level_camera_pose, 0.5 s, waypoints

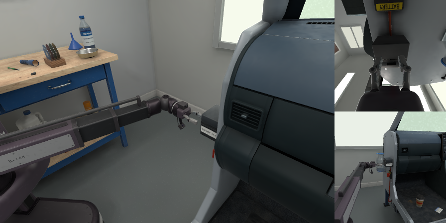R 105 448 624, 69 2 -72, 72 1 69, 36. Camera 1270, -3 54 84, 100 5 0
R526612406569502428572501569036

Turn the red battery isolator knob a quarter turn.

R526643406569501428572501569036
